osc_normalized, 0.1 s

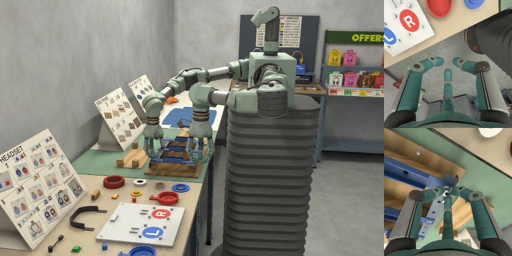R 541 88 72, 0 0 -100, 98 -17 0, 13, tips 0 -16 147, 10 7 146, -13 7 146. L 315 411 187, 0 0 -100, 0 -100 0, 21, tips 0 19 146, 16 -9 147, -16 -9 147. Base. Camera 276 1729 702, 5 -96 -29, -100 -6 1

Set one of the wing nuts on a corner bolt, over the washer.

[0.001, -0.001, -0.007, -0.001, 0.000, -0.160, 1.00, 0.000, 0.000, 0.000, 0.000, 0.000, 0.000, 0.000, 0.000, 0.000, 0.000, 0.000, 0.000, 0.000, 0.000, 0.000, 0.70, 0.000, 0.000, 0.000, 0.000, 0.000, 0.000, 0.000, 0.000, 0.000, 0.000, 0.000, 0.000]
